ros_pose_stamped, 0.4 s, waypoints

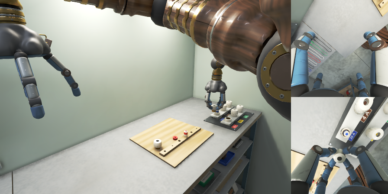R 532 -484 115, 0 1 -100, -96 29 1, 36, tips 0 -27 179, 28 0 179, 0 29 179, -28 0 178. L 578 453 391, 0 0 -100, 0 -100 0, 195, tips 0 110 179, 110 0 179, 0 -110 179, -110 0 179. Base. Camera 95 468 501, 74 -61 -30, -65 -76 -5
right_pose: {position: {x: 0.5324, y: -0.4842, z: 0.1154}, orientation: {x: -0.597, y: 0.803, z: 0.004, w: 0.000}}
right_gripper: {position: 0.0361}
right_thumb: {thumb_x: 0.0000, thumb_y: -0.0271, thumb_z: 0.1788}
right_index: {index_x: 0.0276, index_y: 0.0002, index_z: 0.1790}
right_middle: {middle_x: -0.0001, middle_y: 0.0285, middle_z: 0.1788}
right_ring: {ring_x: -0.0281, ring_y: 0.0001, ring_z: 0.1782}
left_pose: {position: {x: 0.5778, y: 0.4525, z: 0.3914}, orientation: {x: -1.000, y: 0.000, z: 0.001, w: 0.000}}
left_gripper: {position: 0.1954}
left_thumb: {thumb_x: 0.0000, thumb_y: 0.1098, thumb_z: 0.1788}
left_index: {index_x: 0.1098, index_y: 0.0000, index_z: 0.1788}
left_middle: {middle_x: 0.0000, middle_y: -0.1097, middle_z: 0.1788}
left_ring: {ring_x: -0.1097, ring_y: 0.0000, ring_z: 0.1789}
base: {forward: 0.0000, left: 0.0000, turn_left: 0.000}

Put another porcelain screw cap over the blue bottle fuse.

right_pose: {position: {x: 0.5408, y: -0.5488, z: 0.1147}, orientation: {x: -0.698, y: 0.716, z: 0.000, w: -0.002}}
right_gripper: {position: 0.0213}
right_thumb: {thumb_x: 0.0000, thumb_y: -0.0157, thumb_z: 0.1733}
right_index: {index_x: 0.0098, index_y: 0.0001, index_z: 0.1707}
right_middle: {middle_x: 0.0001, middle_y: 0.0097, middle_z: 0.1698}
right_ring: {ring_x: -0.0112, ring_y: 0.0002, ring_z: 0.1702}
left_pose: {position: {x: 0.5779, y: 0.4524, z: 0.3913}, orientation: {x: -1.000, y: 0.000, z: 0.001, w: 0.000}}
base: {forward: 0.0001, left: 0.0000, turn_left: 0.000}
